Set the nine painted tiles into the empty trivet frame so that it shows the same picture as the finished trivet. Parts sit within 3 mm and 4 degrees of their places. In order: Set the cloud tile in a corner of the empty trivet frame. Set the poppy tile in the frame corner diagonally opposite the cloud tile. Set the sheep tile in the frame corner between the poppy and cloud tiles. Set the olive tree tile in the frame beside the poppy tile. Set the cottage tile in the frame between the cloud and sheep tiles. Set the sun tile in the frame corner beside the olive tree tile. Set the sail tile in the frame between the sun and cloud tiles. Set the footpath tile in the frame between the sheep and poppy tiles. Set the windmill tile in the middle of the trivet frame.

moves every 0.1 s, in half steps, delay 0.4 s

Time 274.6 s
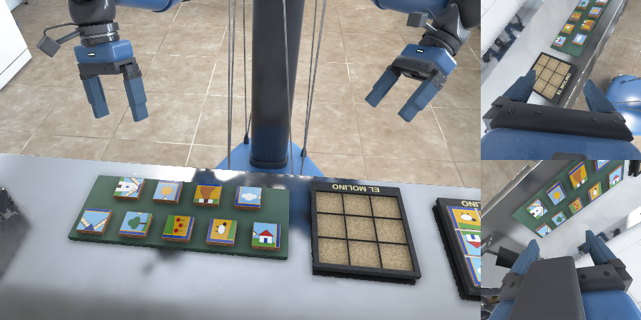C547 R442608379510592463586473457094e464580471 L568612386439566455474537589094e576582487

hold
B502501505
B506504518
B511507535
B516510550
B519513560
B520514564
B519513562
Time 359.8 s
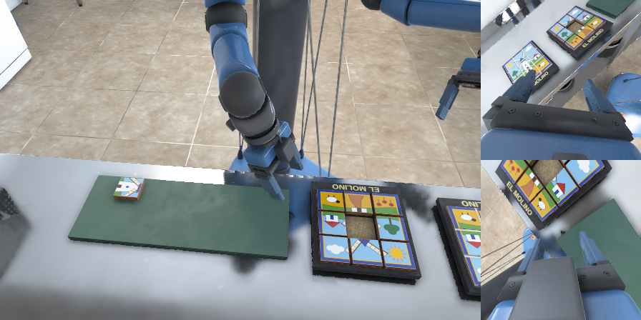C547 R518644368538592495442519421072e490596451 L615626392457566438446537576094e589596490

R361508514513548519500
R361514514511546519500
R365520514511546519500
R371522513509546519500
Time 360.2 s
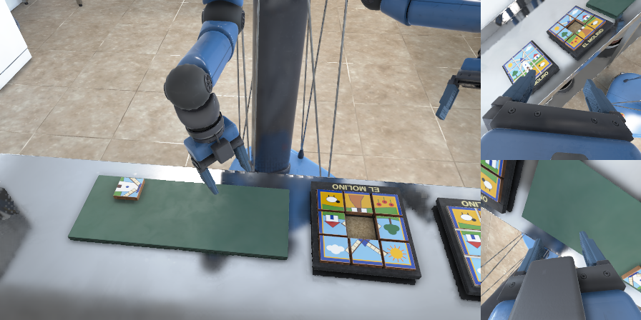C547 R488645372525597496417520448072e488596452 L615626392457566438446537576094e589596490

R385522512505540516500
R405518509503532514500
R431514507501524510500
R458510505502514506500
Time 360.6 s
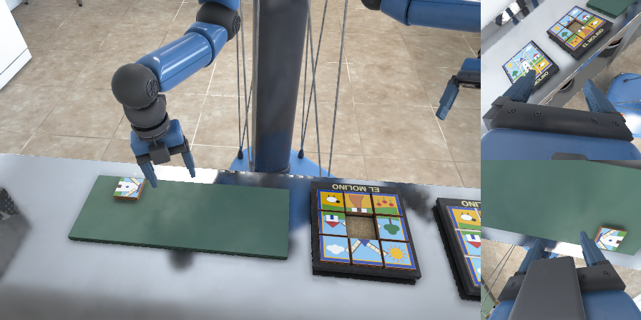C547 R458647375512599498402511483072e485595448 L615626392457566438446537576094e589596490

R476504502502508504500
R490500499
hold
R500500500
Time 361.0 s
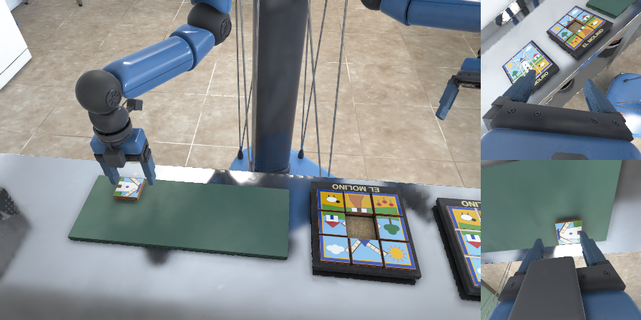C547 R437651377502600499400502508072e481595444 L615626392457566438446537576094e589596490

hold
hold
R500506500
R500514500
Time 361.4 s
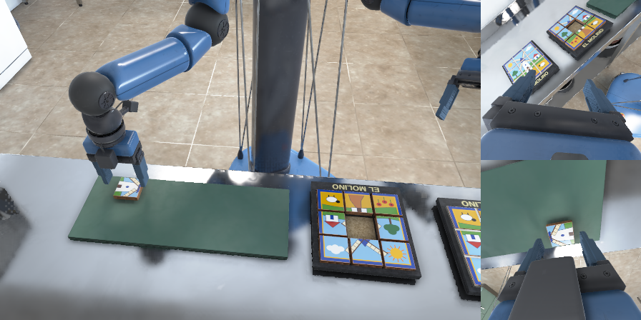C547 R434652378501600500401500512072e480594443 L615626392457566438446537576094e589596490

R500518500
R500520500
R498516500
R498512500500500502494
R500508500
hold
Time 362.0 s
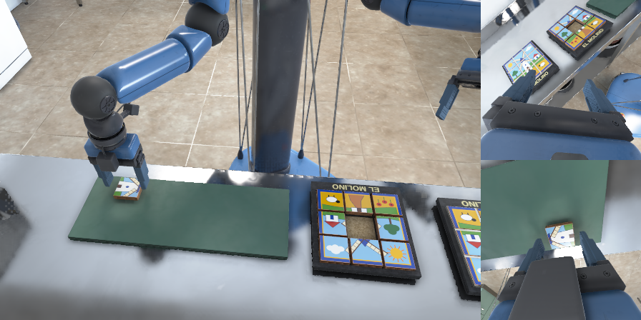C547 R434655378501600500401501512072e480594443 L615626392457566438446537576094e589596490

hold
R500500500500500498478
hold
hold
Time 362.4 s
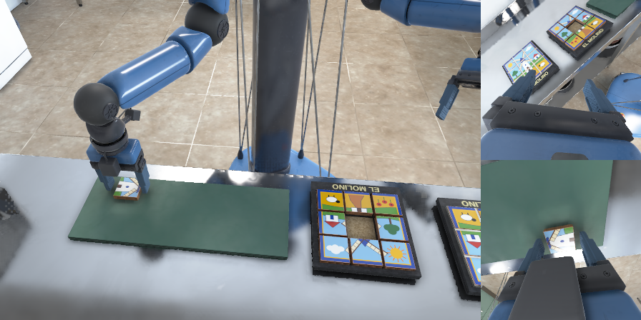C547 R434658378500600500401500512072e480594443 L615626392458566438446537576094e589596490

hold
R500500502500500500492
hold
hold
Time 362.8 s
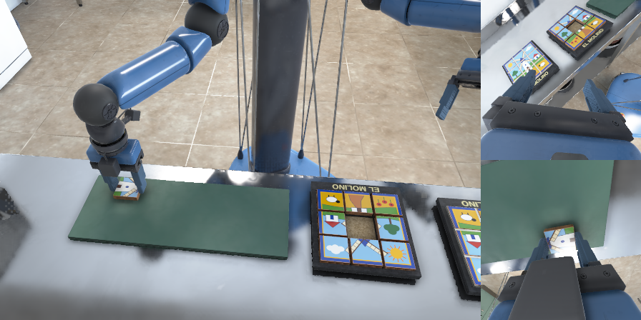C547 R434658378500600500401500512055e479594443 L615626392457566438446537576094e589596490

R500500500
hold
R500498500
R500492500
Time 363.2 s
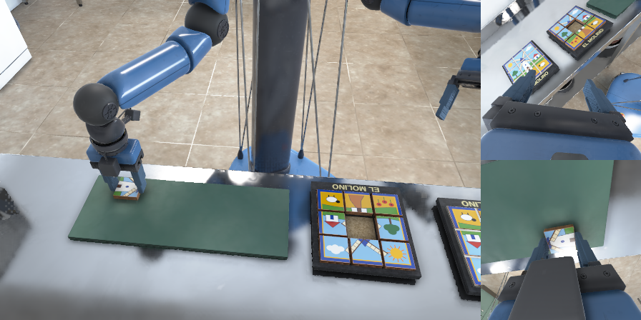C547 R434658378500600500401500512054e479594443 L615626392457566438446537576094e589596490

R502482500
R508464499500504502500
R522450496500508500500
R555450488500518500500
R588460480500532500500
R614478474500542500500
R631490469500548498500
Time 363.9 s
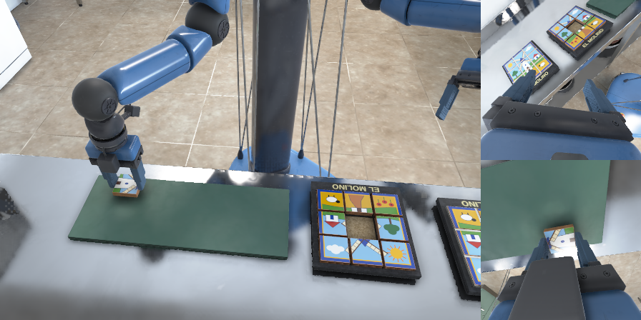C547 R434655378500600500401500512054e480594444 L615626392458566438446537576094e589596490

R637496468500550498500
R637500468498550498500
R639502468498550498500
R639500470500550498500
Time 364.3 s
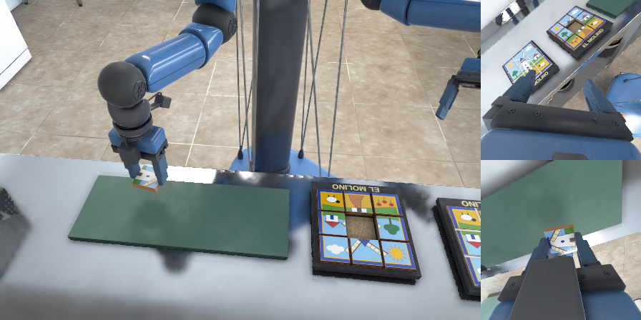C547 R452645374499600500406499534054e485595446 L615626392458566438446537576094e589596490

R637500468500550498500
R639500468500550498500
R639502468498550498500
R639506468498550498500
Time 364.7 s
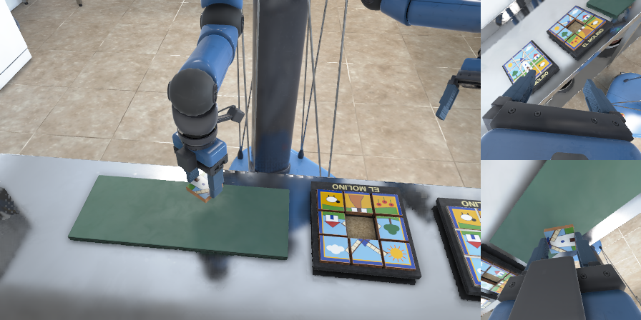C547 R483645367499600500426500567054e489595446 L615626392458566438446537576094e589596490

R639512468500550498500
R637516468500550498500
R629518469498546498500
R614518472498542500500
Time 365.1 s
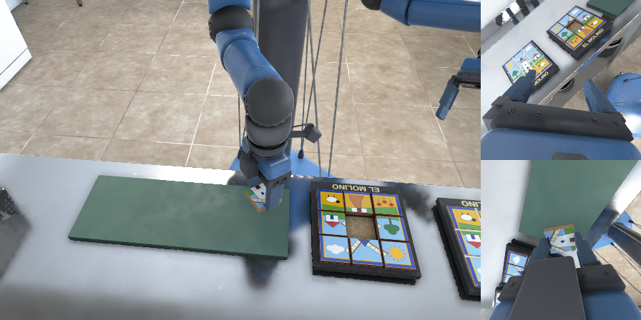C547 R512645360499600500456500590054e494594437 L615626392458566438446537576094e589596490

R590514478500534500500
R567510485500524498500
R541508491498514498500
R520504495498508498500
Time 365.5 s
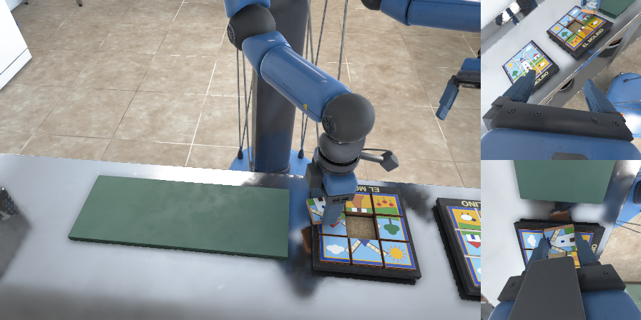C547 R542649353500600500491500600054e506588425 L615626392458566438446537576094e589596490

hold
R502498498
hold
hold
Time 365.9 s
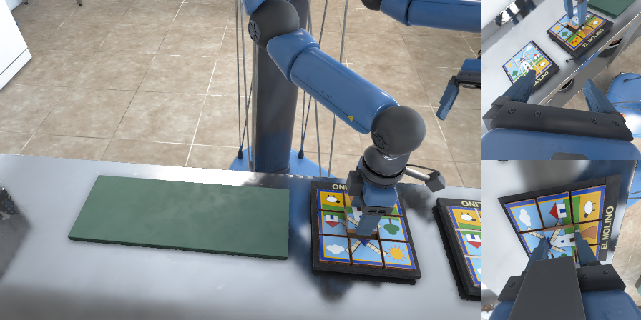C547 R557651350500600500510500599054e515582417 L615626392458566438446537576094e589596490

hold
R500504500
R500508498
R500512498
R500512500
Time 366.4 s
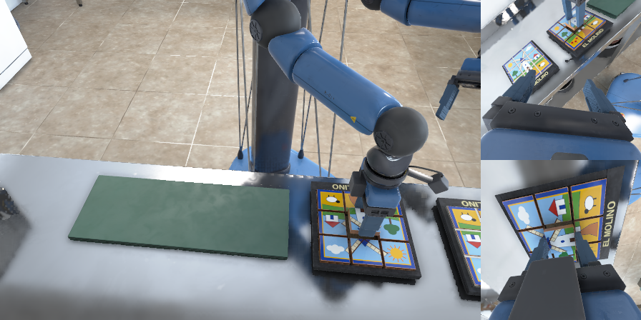C547 R558652350500600500512500599054e515582417 L615626392457566438446537576094e589596490

R500512502
R500508500
R500504500
hold
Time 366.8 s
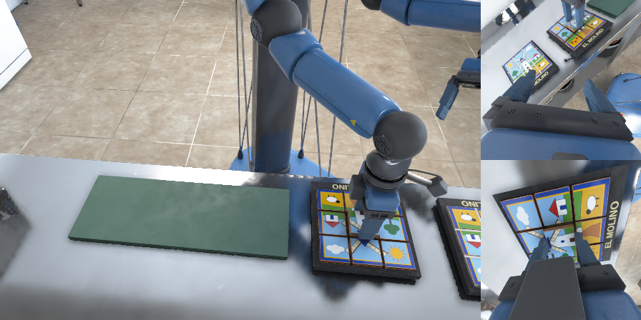C547 R558653349500600500511500599054e516582416 L615626392458566438446537576094e589596490

hold
hold
R500500500500500500510
R500500500500500500508
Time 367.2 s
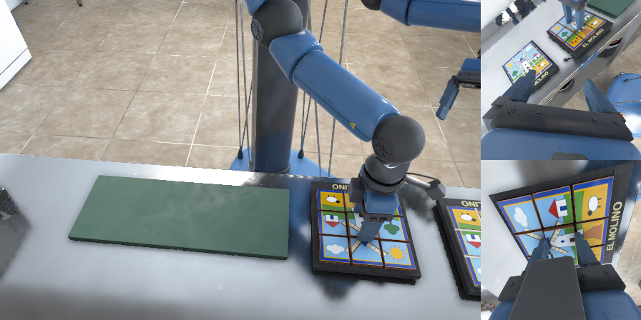C547 R558655349500600500511500599054e516581416 L615626392457566438446537576094e589596490

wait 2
R500494502500500500532
R500486502
R500466502
R500436500500498500500
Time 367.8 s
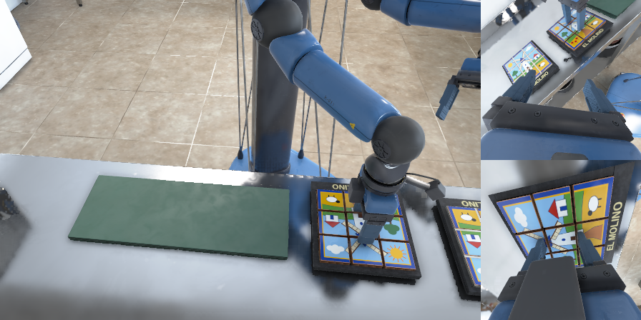C547 R558655349500600500511500599062e516581416 L615626392457566438446537576094e589596490

R498418506496488500500
R497414512492472499500
R494430522488456501500
R492450525482442501500
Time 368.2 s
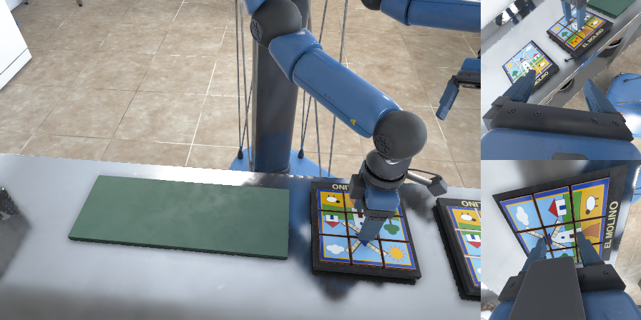C547 R558652349500600500511500599064e515582417 L615626392457566438446537576094e589596490

R492470529478434502500
R494486532477432506500
R492496531477432508500
R492500531477432510500
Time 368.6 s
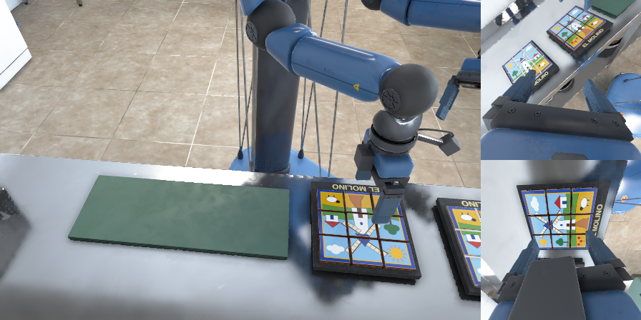C547 R558634352502600494492506599094e513585422 L615626392457566438446537576094e589596490

R492500531475434514500
R492498531475436516500
R494498532475436518500
R494498532472436522500
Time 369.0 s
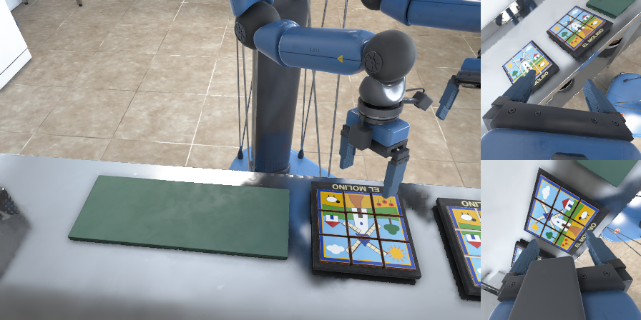C547 R556630359505597478444521580094e507591434 L615626392457566438446537576094e589596490

R492498531472440524500
R492498529474444524500
R494498526478450522500
R497498520483460519500
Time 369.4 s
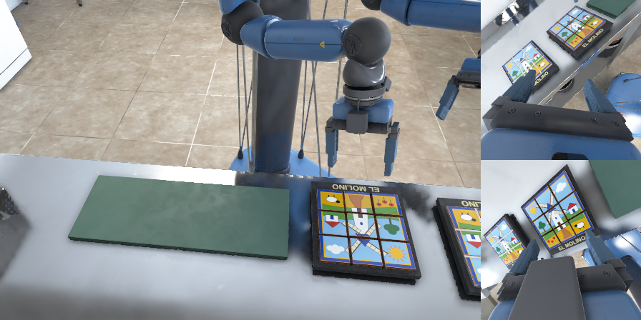C547 R554630365509592463411524538094e499595446 L615626392457566438446537576094e589596490

R497498514487472515500
R497500510491482509500
R500500506496490504500
R500500502498498502500
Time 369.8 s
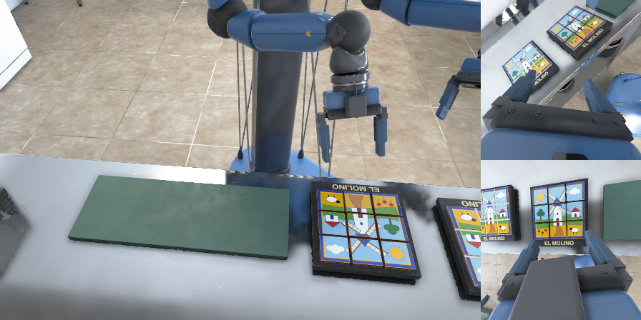C547 R553629371511586451401512498094e490596456 L615626392457566438446537576094e589596490

hold
hold
R500500500500500500500
hold
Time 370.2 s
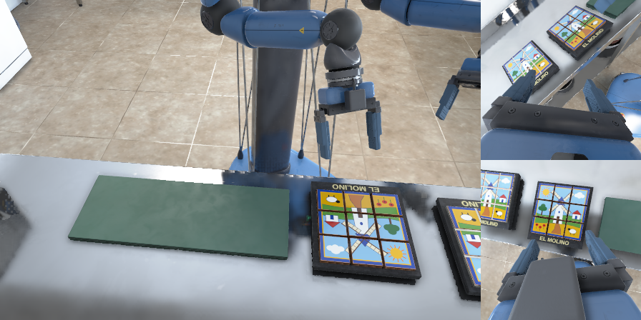C547 R552629374513583446403501478094e487596460 L615626392457566438446537576094e589596490

hold
hold
hold
hold
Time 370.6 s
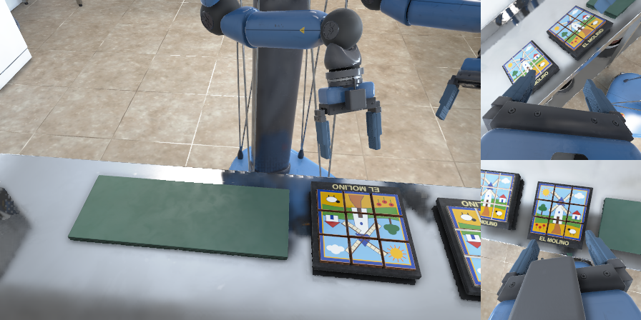C547 R552629374513583445403500477094e487596460 L615626392457566438446537576094e589596490

hold
hold
hold
hold
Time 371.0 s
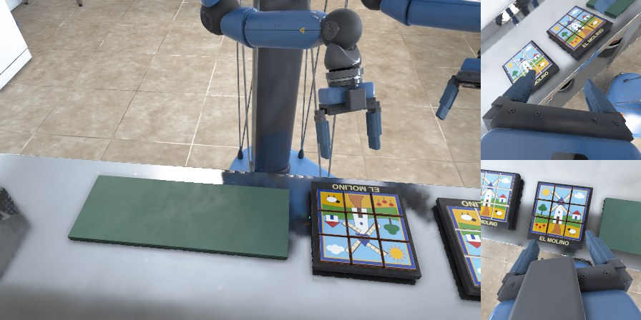C547 R552629374513583445403500477094e487596460 L615626392457566438446537576094e589596490

done
